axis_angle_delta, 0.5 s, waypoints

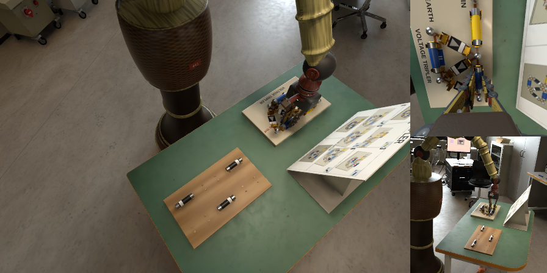R 628 140 906, 0 0 -100, 100 -2 0, 16. Base. Camera 811 -371 1629, -40 26 -88, 60 80 -4

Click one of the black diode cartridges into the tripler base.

position: 0.0 0.0 0.1; rotation: -0.99 -0.14 -0.02 0.1; gripper: 3.4
base: 0.0 0.0 0.0
